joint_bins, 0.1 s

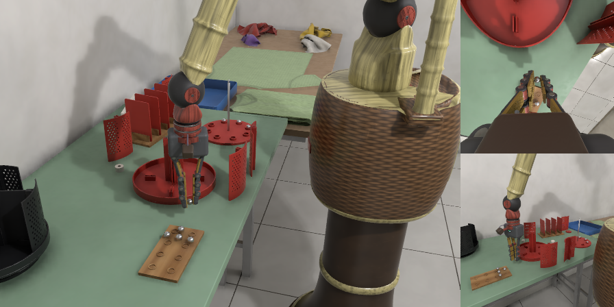R joints -27 30 38 87 1 23 106, 519 253 69, 0 1 -100, -98 -17 0, 14. Torso joints 394. Base. Camera 376 1228 699, 4 -89 -46, -100 -5 1

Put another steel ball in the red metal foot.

136 124 130 133 127 124 122 16 128 128 128 128
